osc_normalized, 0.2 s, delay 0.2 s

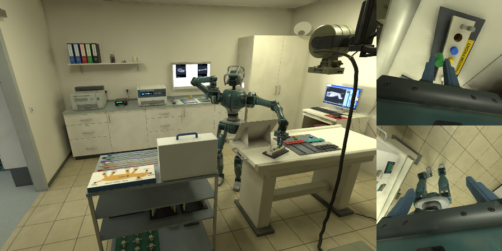R 319 -149 429, 0 0 -100, 0 -100 0, 110. L 518 568 107, -1 1 -100, -47 -88 0, 19. Base. Camera 2319 569 876, -84 -43 -34, -45 89 -1

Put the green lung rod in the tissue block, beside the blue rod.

[0.000, 0.000, 0.000, 0.000, 0.000, 0.000, -1.00, 0.049, -0.115, -0.046, 0.001, 0.000, -0.007, 0.80, 0.000, 0.000, 0.000]
